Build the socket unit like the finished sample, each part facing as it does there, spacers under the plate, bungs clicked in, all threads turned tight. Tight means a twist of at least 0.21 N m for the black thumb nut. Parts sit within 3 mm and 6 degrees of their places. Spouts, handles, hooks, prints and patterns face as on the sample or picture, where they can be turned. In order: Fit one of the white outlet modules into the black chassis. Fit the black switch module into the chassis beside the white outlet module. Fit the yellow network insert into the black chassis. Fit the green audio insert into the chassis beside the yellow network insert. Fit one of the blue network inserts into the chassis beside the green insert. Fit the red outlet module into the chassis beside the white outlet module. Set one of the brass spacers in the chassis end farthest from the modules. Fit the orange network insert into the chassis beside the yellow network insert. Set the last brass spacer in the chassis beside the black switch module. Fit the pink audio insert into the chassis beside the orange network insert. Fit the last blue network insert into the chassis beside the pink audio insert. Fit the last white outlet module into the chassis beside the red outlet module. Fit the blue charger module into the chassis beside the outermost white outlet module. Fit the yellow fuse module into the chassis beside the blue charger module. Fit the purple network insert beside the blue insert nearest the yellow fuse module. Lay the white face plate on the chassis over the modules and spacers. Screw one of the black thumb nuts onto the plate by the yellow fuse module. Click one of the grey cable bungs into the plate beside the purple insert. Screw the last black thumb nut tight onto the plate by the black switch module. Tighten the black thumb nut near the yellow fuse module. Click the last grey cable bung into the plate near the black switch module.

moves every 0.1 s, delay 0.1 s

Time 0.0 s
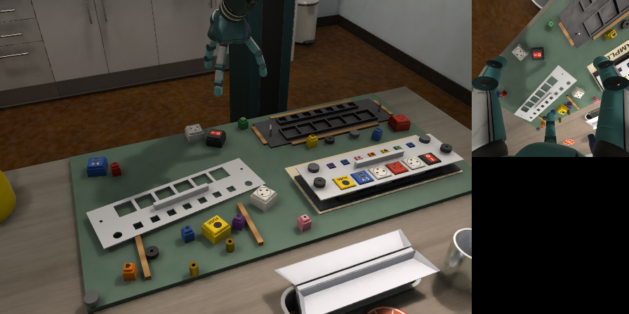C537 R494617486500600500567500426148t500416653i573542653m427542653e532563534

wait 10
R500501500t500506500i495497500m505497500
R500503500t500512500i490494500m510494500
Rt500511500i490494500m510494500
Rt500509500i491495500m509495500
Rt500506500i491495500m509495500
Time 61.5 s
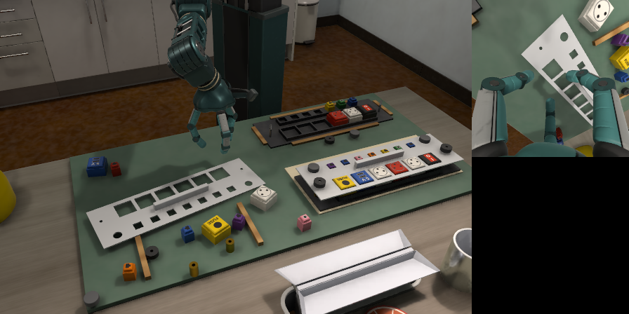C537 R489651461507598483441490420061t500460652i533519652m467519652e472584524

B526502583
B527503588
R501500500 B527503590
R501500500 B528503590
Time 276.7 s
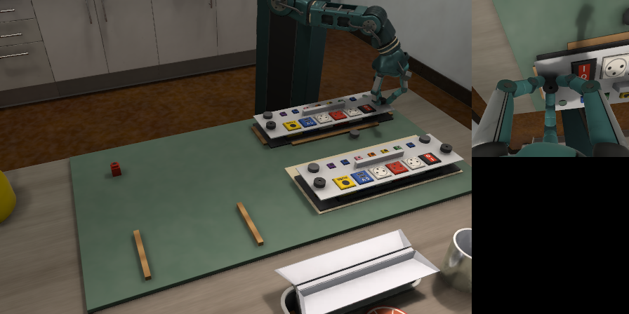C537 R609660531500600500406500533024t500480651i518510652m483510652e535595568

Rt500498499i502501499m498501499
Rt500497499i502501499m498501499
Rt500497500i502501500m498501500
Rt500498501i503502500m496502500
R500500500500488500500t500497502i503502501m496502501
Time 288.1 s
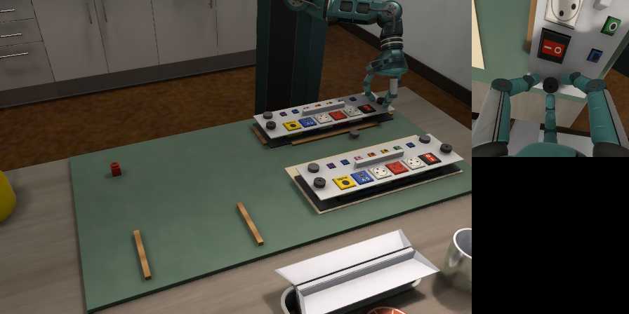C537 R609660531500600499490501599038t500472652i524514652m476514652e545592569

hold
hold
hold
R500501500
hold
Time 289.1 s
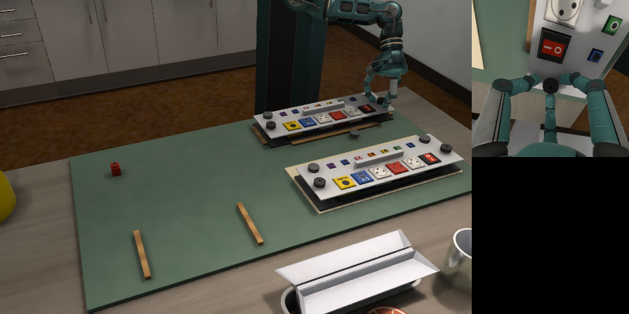C537 R609660531500600499490501600034t500475652i522512652m478513652e545592569

R500500501501504500500t500507497i490494495m510494496
R500500501501523500500t500517490i477487485m521488486
R500501501501545499500t500525485i469482477m529483478
R501499500500558499500t500527483i467481474m532482475
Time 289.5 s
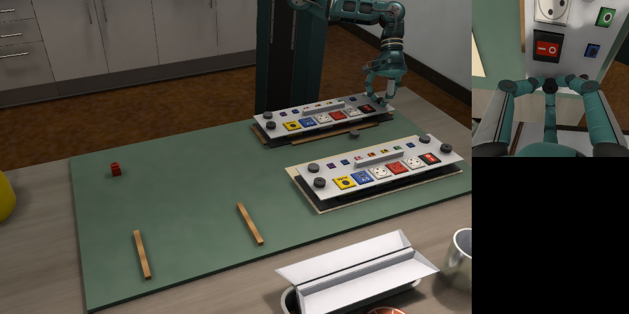C537 R609661531501600500511500599021t500481651i516509651m484509651e547592568

R501499501500562499500t500528483i466480472m533481473
R501499500500562499500
R501498500501562499500
R501498500501562499500i467481473
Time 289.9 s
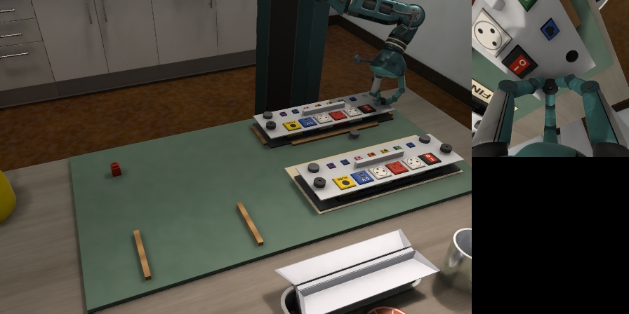C537 R609661531503600499581498558020t500482650i515509651m484509651e561584563

R501498500501562499500
R501498500502562498500
R501498499502562498500
R501498499502562499500
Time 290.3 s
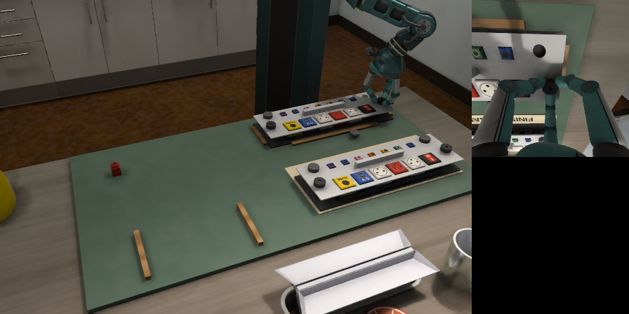C537 R609661531504600498597496476020t500482650i515509651m484509651e570574554

R501498499502561499500
R501498499503561499500
R500498499503562499500
R500498499502562500500
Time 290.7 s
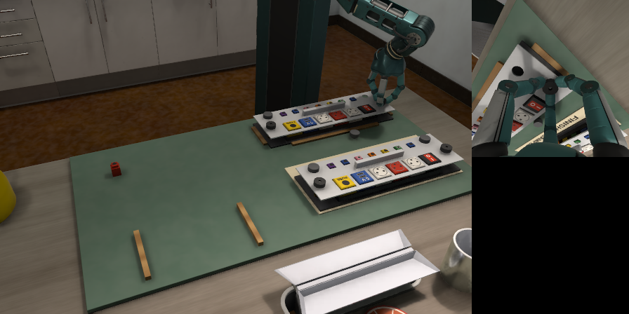C537 R609661531502600498545497411020t500482650i515509651m484509651e566575548

R500498499502559500500
R499498500501546499500
R499498500501532499500t500526484m534480472
R499499500500499500500
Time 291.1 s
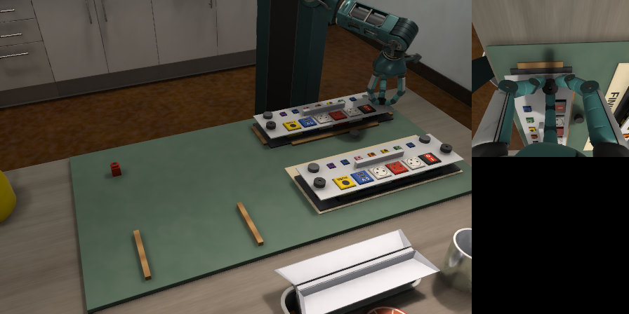C537 R609661531501600499476499403020t500482650i515509651m484510651e554584551

hold
hold
R499499500
hold
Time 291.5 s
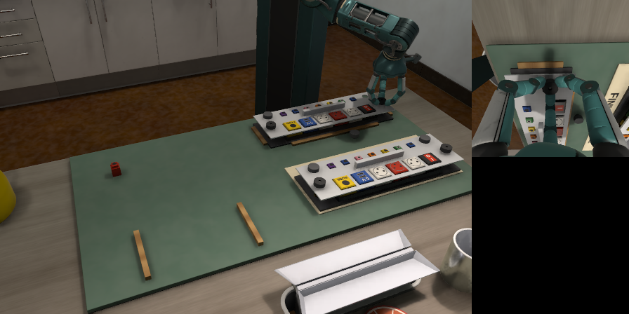C537 R609661531501600499482499402019t500482650i515509651m484510651e554584551

hold
R499499500500503500500
R499499500500506500500
R499499500500508500500
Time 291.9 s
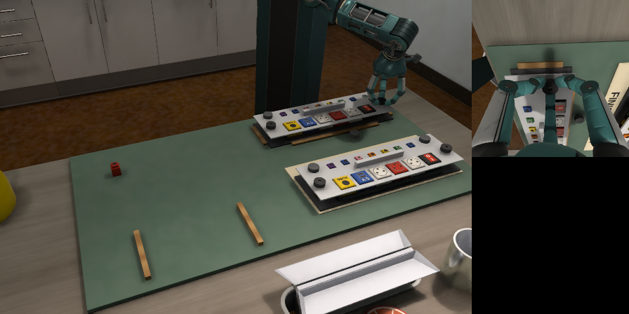C537 R609661531501600499479500402019t500482650i515509651m484510651e554584551

R499499500500509500500
R499499500500507499500
hold
hold
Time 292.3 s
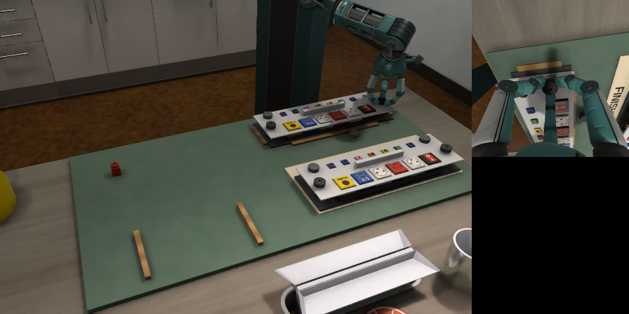C537 R609661531501600499471500404020t500482650i515509651m484509651e552585552

Rt500524486i469483476m531481475
R499498500500500500500t500511495i485491492m516490492
R499493500t500499500i500500501m500500501
R498486500499500498500t500499500i501500500m499500500
R494475499497495495500t500499499i501500499m499501499
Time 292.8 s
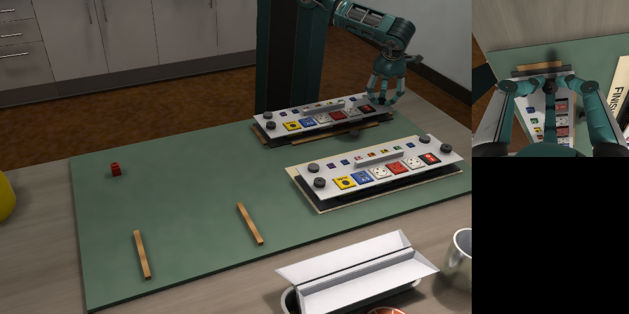C537 R609660531501600499472500404022t500481651i516509652m483510652e552585552

R488469497494489491500t500499500i501501499m499501499
R480478494489481486500t500491501i508505500m493504500
R474490492484475484500i509505501m493504501
R470499491481470486500t500493501m494504501
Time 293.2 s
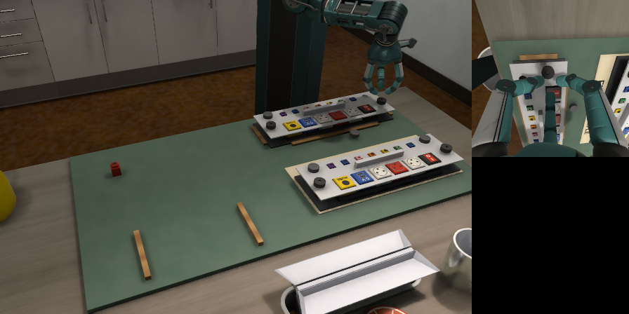C537 R605650529514599492485494401027t500478651i519511651m481511651e543591557

R468500490479468491500t500496501
R466501489477467496500
R466501488476468500500
R466501488476467505500
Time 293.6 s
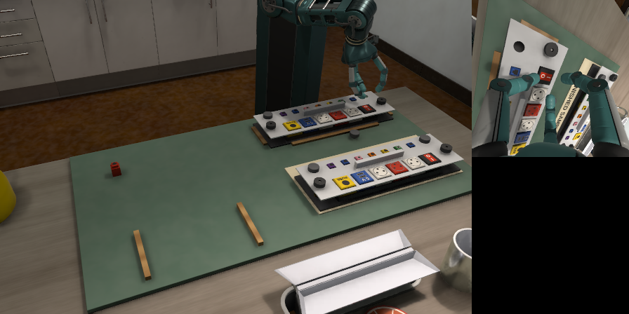C537 R593649524536590476525466409042t500470652i525515652m475515652e528597567

R466500487477468510500
R465500487478467515500
R465500487480468518500
R466500486485468522500
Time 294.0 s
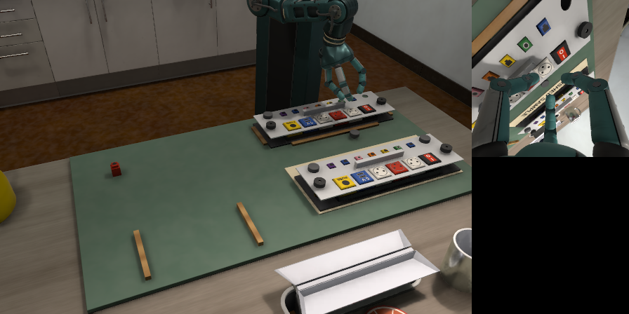C537 R579649519539585465565448445042t500470652i525515652m475515652e520598575

R468500486489468524500
R469500486495468525500
R469500486500468525500
R470500485503467524500
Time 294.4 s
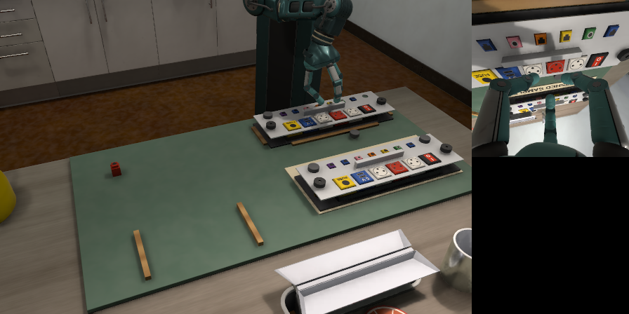C537 R565649514528590467594468490043t500470652i525515652m475515652e518598576

R469500486505466522500
R469500486506465519500
R467500486507463516500
R467500487507462513500
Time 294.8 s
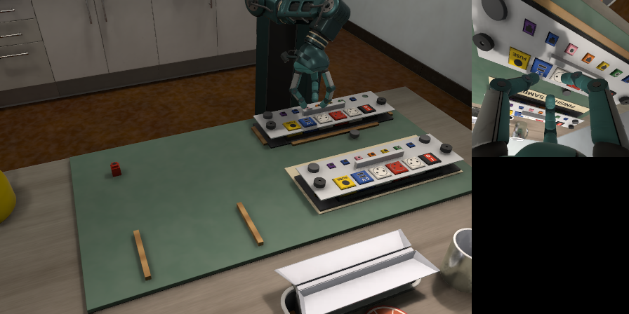C537 R551649509511598483594496535043t500470652i525515652m475515652e519598575

R466500487506462510500
R467500487505463507500
R467500487504464505500
R470500488503466503500
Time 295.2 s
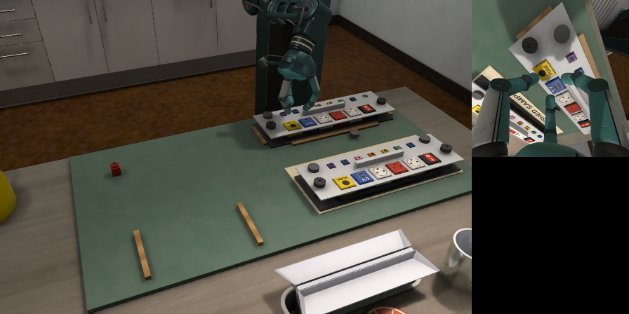C537 R537650504502600496563502577043t500470652i525515652m475515652e516598577

R472500490502468502500
R475504491501472501500
R479508492500477501500
R487514495500486501500
